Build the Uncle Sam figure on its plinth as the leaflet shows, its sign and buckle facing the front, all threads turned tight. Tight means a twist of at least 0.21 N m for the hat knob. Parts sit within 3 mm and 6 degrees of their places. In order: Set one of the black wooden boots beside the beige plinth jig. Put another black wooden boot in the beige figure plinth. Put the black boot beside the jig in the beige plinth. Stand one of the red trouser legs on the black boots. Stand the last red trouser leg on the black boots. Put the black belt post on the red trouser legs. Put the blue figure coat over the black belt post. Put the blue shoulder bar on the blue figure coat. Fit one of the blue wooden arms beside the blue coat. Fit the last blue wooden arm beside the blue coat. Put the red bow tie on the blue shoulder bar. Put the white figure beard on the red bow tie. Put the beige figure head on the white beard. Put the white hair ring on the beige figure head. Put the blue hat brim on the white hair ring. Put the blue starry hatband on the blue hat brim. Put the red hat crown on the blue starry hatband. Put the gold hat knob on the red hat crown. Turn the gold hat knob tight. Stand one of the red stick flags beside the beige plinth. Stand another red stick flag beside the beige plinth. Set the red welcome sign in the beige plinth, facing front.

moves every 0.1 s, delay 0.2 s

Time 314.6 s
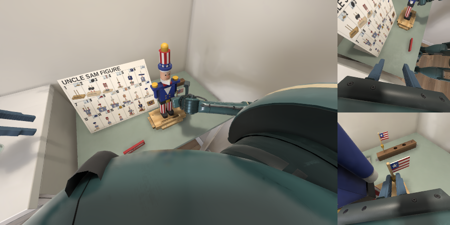C551 R512621372477556580596500528012e596579309 L396579295544582536563500422051e373527200 E471552

hold
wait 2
R500502501500500501500
R501504501
R501506501
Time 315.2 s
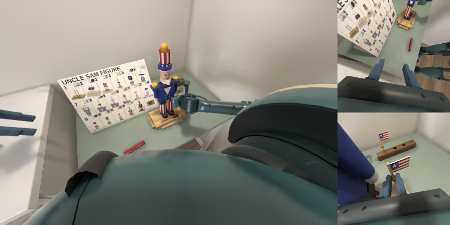C551 R512621372478556580596499528012e596579310 L396579295544582536563500422051e373527200 E471552

R500507500500501500500
R500506500
R500500500500500500500
hold
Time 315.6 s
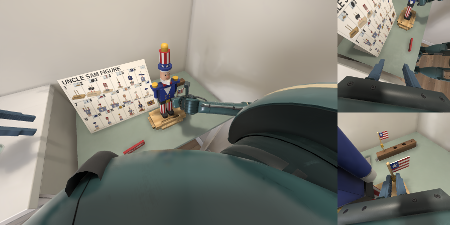C551 R512622373477556580596500528012e596580309 L396579295544582536563500422051e373527201 E471552

hold
hold
hold
hold
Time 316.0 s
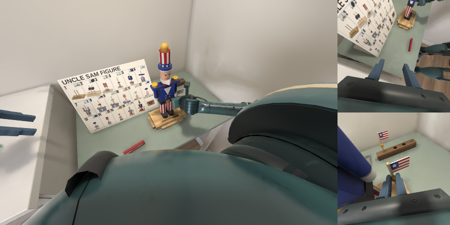C551 R512622372477556580596500528012e596580309 L396579295544582536563500422051e373527200 E471552

R500498500
R500496500
hold
R500498500
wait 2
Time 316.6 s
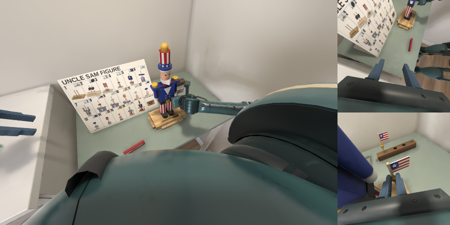C551 R512621372477556580596500528012e597579309 L396579295544582536563500422051e373527200 E471552

hold
R500501500
R501503500499501500500
R501505500
R500506500
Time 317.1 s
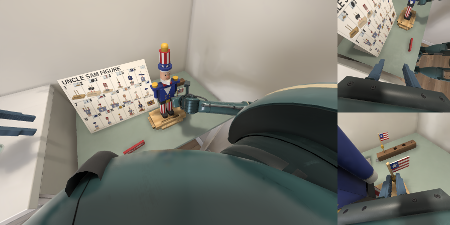C551 R512621373477556580596500528012e597579309 L396579295544582536563500422051e373527200 E471552

R500505501
R500504500
hold
hold
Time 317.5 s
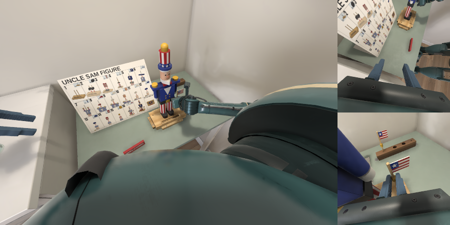C551 R512623373477556580596501527012e596580309 L396579295544582536563500422051e373527200 E471552

R500507500
R500512500500500499500
R500516501
R499510501501500499500
hold
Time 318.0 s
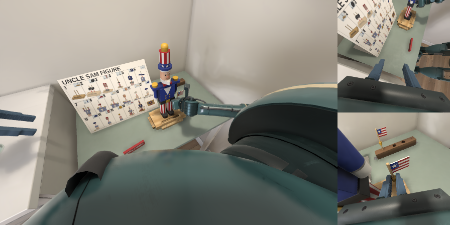C551 R512626372477556580596501527012e596581309 L396579295544582536563500422051e373527200 E471552

R500502501
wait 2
Re500496504
Re500488511
Re499483516
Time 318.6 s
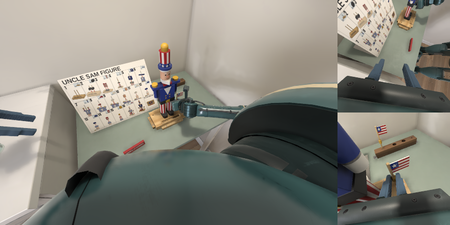C551 R512628373478555580596500527012e595582308 L396579295544582536563500422051e373527201 E471552

Re498481517
Re497481516
Re496482515
R501502501e496483514
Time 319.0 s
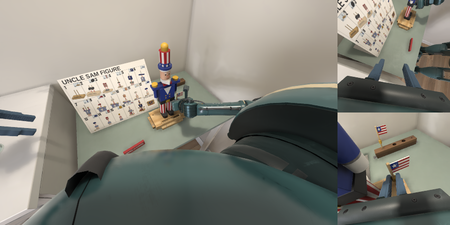C551 R512627373477555580596500527012e595576314 L396579295544582536563500422051e373527200 E471552

Re495484513
Re495483513
R502502501e494482513
Re493484512
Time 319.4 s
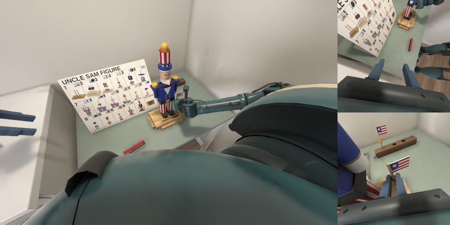C551 R512627373477555580596500527012e593569319 L396579295544582536563500422051e373527201 E471552

Re492484512
R502502501500501499500e491484512
Re490484512
Re490484511
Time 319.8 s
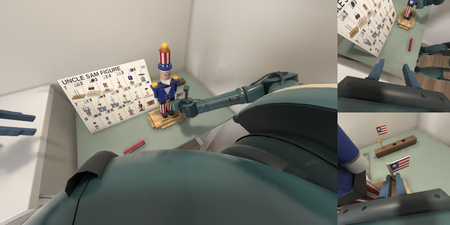C551 R512627373477555580596500528012e591562324 L396579295544582536563500422051e373527201 E471552

Re490483511
Re489485510
hold
hold
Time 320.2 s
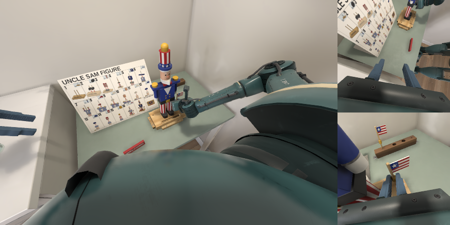C551 R511628372477555580596500528012e587555329 L396579295544582536563500422051e373527201 E471552

hold
R500500500500500500500
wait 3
R500500500500500500512
hold
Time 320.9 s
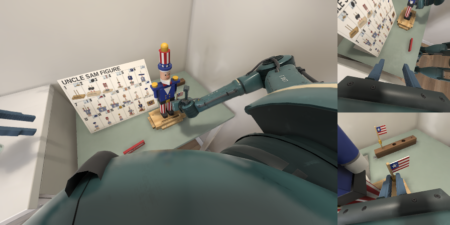C551 R511628372477555580596500528012e585553330 L396579295544582536563500422051e373527200 E471552

hold
hold
R501499498
R504495492500501499500
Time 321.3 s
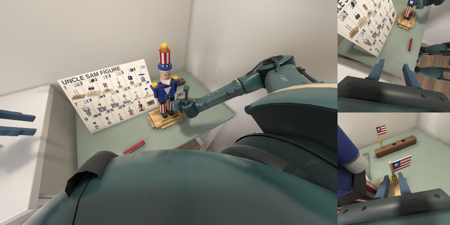C551 R511628372477555580596500528024e585553330 L396579295544582536563500422051e373527200 E471552

R506491487
R506488483
R509488484
R516490490500499500500
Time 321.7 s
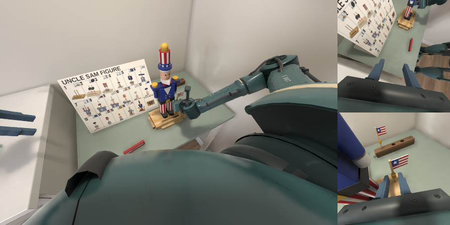C551 R513625369478556580596499527024e587552329 L396579295544582536563500422051e373527200 E471552

R526493499500497501518
R537496508501495501500
R545498515502493501500
R548500520502492501500
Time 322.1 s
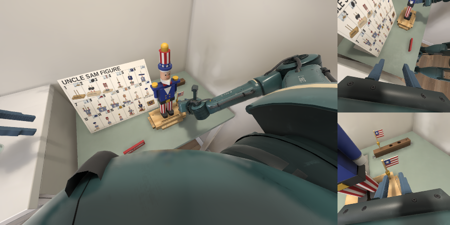C551 R522621366475555580596500529032e596550324 L396579295544582536563500422051e373527200 E471552

R547500524503491501500
R544500528503489501500
R537501528503489502500
R526501523502490502500
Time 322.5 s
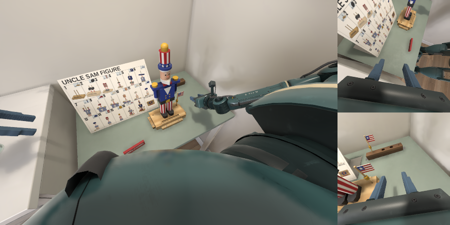C551 R541621375465552578591500541042e611544309 L396579295544582536563500422051e373527200 E471552

R516501519502492501500
R512501518502492501500
R509501519502492501500
R503500520502491501500
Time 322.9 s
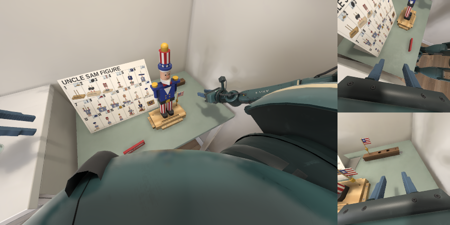C551 R551621385454548574585500553042e615543304 L396579295544582536563500422051e373527200 E471552

R496500521502490502500
R491500522502489502500
R478500522503488503500e480504525
R463499523503486503500e471506533
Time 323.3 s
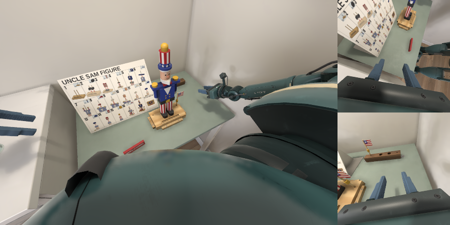C551 R552621393443545569577500564042e612544308 L396579295544582536563500422051e373527200 E471552

R452498521503486503500e469509531
R448499516502488503500
R446500512501490503500
R445500510502492502500
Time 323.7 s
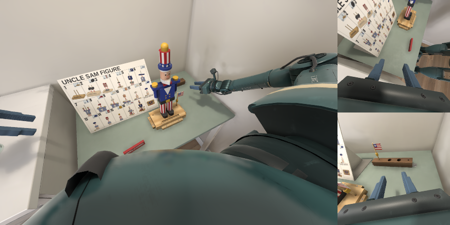C551 R536621402429540558563500577042e601547320 L396579295544582536563500422051e373527200 E471552

R445501509502493501500
R447502509501494501500
R453504512501496501500
R461508514
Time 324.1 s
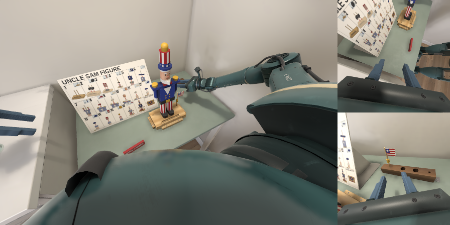C551 R513621406421537550553500584042e587551329 L396579295544582536563500422051e373527200 E471552

R472508513
R481506511
R491503507
R497502502
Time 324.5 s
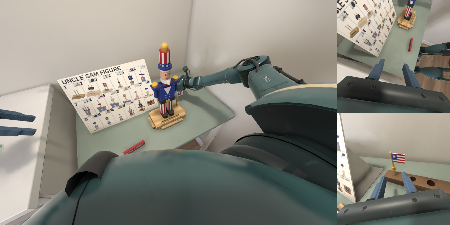C551 R498624411420536548551500586042e573556335 L396579295544582536563500422051e373527200 E471552

hold
hold
R493502505
R486504509499500501500
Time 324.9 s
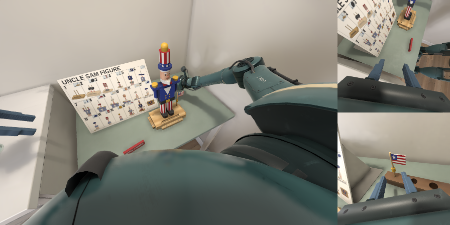C551 R496625412420536548552500586042e569557335 L396579295544582536563500422051e373527200 E471552

R482506510
R484505509
R487504507
R491503506
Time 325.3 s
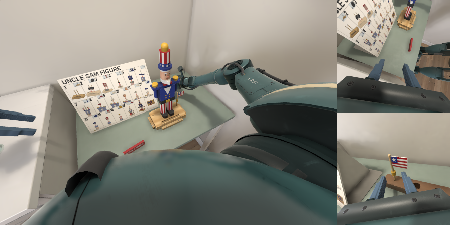C551 R491627415420536548551501586042e563559336 L396579295544582536563500422051e373527200 E471552

R493503505
R495502503
R497501501
hold
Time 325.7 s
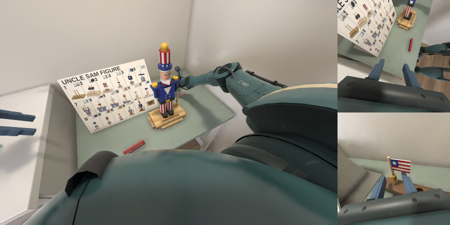C551 R487628417420536548552501586042e556562336 L396579295544582536563500422051e373527200 E471552

hold
R500500500501500500460
R500500500501500500460
R500500500500500500460
hold
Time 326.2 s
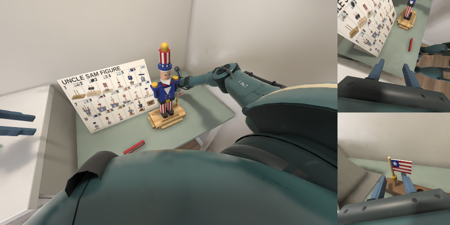C551 R486628418420535548552501586036e555563336 L396579295544582536563500422051e373527200 E471552

hold
R500500500
hold
hold
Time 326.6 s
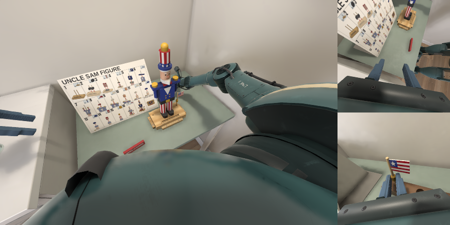C551 R486628418420535548551501586013e555563336 L396579295544582536563500422051e373527200 E471552

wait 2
R501494500
R501487500
R501481501
R500480500
R500479500500501500500
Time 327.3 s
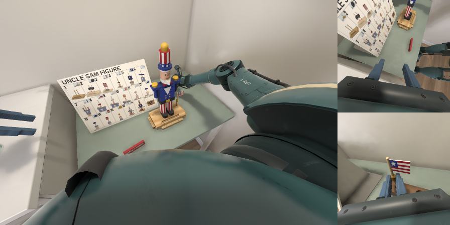C551 R487625418420535548552501586013e557561337 L396579295544582536563500422051e373527200 E471552

R500476499500502500500
R499467497500502500500
R498458494500503500500
R495449491500504500500
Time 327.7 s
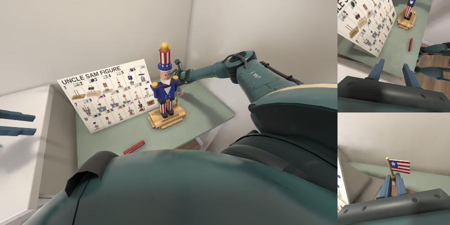C551 R487615417421536550553501585013e562554338 L396579295544582536563500422051e373527200 E471552

R493444489499504500500
R491442489499505499500
R489444488498506498500
R488450488494509494500
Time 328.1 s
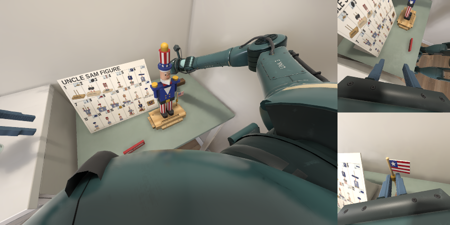C551 R485593414424536554558501581013e573542336 L396579295544582536563500422051e373527200 E471552

R489457488490513490500
R489463487487515487500
R490468487485516486500
R490473486483517485500e465464503
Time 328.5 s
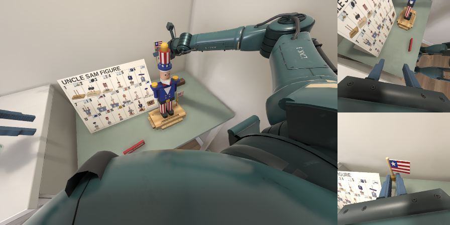C551 R480573409437549560570502572013e577531335 L396579295544582536563500422051e373527200 E471552

R489476485482518486500e458466502
R489479483480520487500
R489482481479520489500
R487486479479521491500
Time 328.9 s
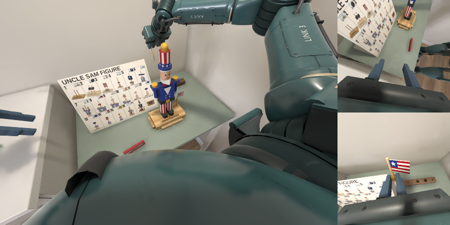C551 R476562403464574557585501552013e564517335 L396579295544582536563500422051e373527200 E471552

R486490477480523493500
R484495475482525495500
R483499473485526497500
R483506472491527499500
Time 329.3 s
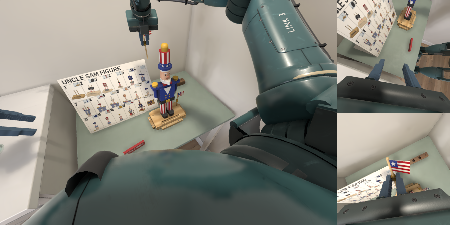C551 R470556393490591540598501522013e544510334 L396579295544582536563500422051e373527200 E471552

R484513472498527499500
R487519473506526498500
R490523474512524497500
R494525476516521495500
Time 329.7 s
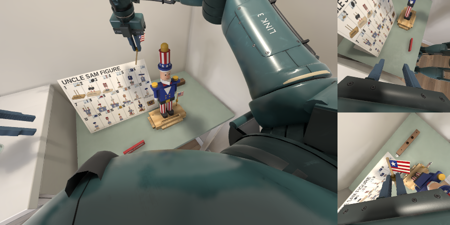C551 R463560381505595531599500484013e529509331 L396579295544582536563500422051e373527200 E471552

R497527478518519493500
R499528479519517491500e467501486
R501530479519516489500
R503531479519514488500
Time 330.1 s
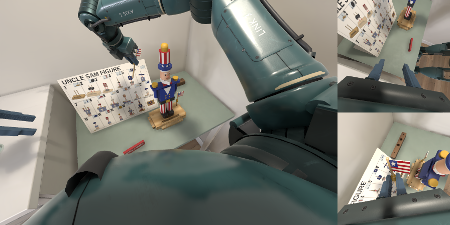C551 R461571372524584549589500455013e521508328 L396579295544582536563500422051e373527200 E471552

R505532478518513487500
R507533478517511487500e468534490
R508535477516510487500e470541490
R510538476515509487500e476547491
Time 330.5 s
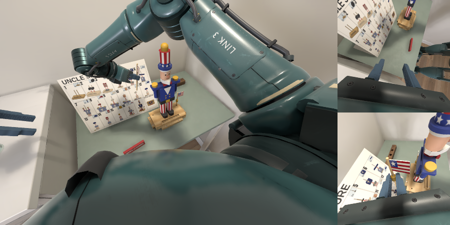C551 R463584363548562561579500438013e505514321 L396579295544582536563500422051e373527200 E471552

R512540475513507488500e479550491
R515545475508503492500e489543495
R517548476504499496500e499539500 Le500501499
R518545480502497498500e506532504
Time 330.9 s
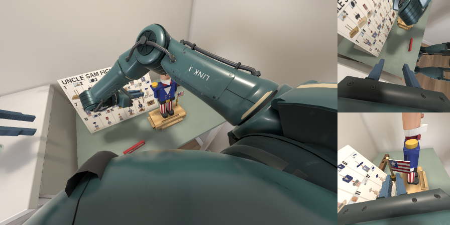C551 R467600352564540565571500430013e494532317 L396579295544582536563500422051e373527200 E471552

R518538486500496499500
R514524496
R510512503499498501500
R506504505
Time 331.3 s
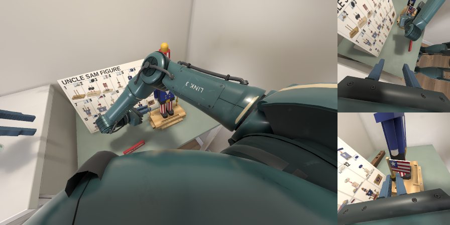C551 R475617345562536569574500433013e495546318 L396579295544582536563500422051e373527200 E471552

R504502503
hold
R501500501
hold
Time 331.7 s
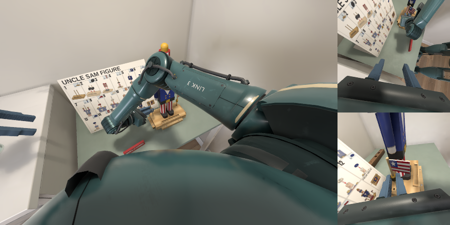C551 R477619347561537570575500434013e497547320 L396579295544582536563500422051e373527200 E471552

hold
hold
R499501507
R497502513499501501500
R498504512
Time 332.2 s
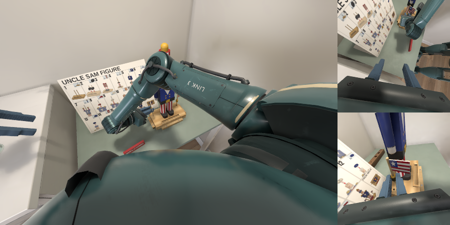C551 R477619347561537570575500434013e497547320 L396579295544582536563500422051e373527200 E471552

R499505507498501501500e503506502
R500504503e504509503
R499502502e505508503
hold
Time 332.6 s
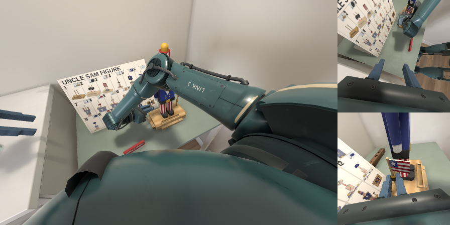C551 R477621351562539568574500433013e498548320 L396579295544582536563500422051e373527200 E471552

R500501500
hold
hold
hold
R500501500
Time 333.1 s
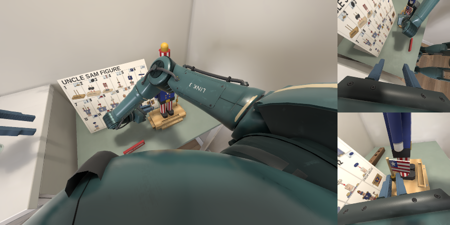C551 R476621352562539568574500433013e499550321 L396579295544582536563500422051e373527200 E471552

R500503500500501501500
R500505500
R499506500
R499505499
R500503499
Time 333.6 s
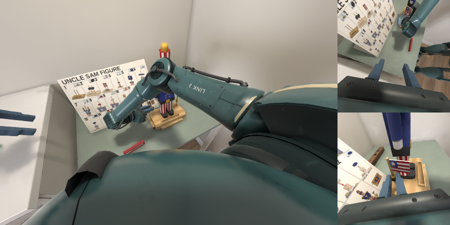C551 R476623352562540567573500432013e499551321 L396579295544582536563500422051e373527200 E471552

hold
hold
R500506500
R500511500
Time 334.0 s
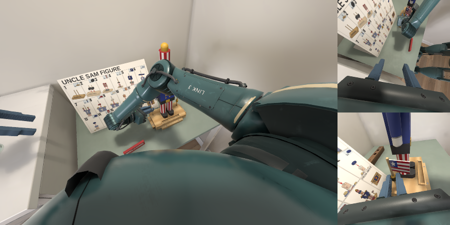C551 R476624351562540567573500432013e499552320 L396579295544582536563500422051e373527200 E471552

R500512500499499500500
R500509500
R500505500e502507500
R500502500
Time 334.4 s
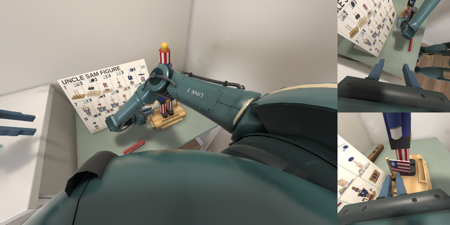C551 R476628351562540568574500433013e498555319 L396579295544582536563500422051e373527200 E471552

hold
hold
R500501500500500500512
hold
hold
